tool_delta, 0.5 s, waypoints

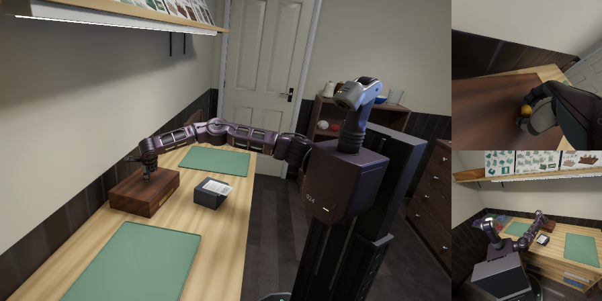R -288 578 946, -1 100 -3, -26 3 97, 18, tips 13 24 104, 20 55 105, 5 55 105, -9 35 47, -18 35 43. Base. Camera 669, 3 41 91, 100 -8 0

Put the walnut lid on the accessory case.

R499500500500500500515t500491500i500508500m500508500r500500501l500500500 B500500500
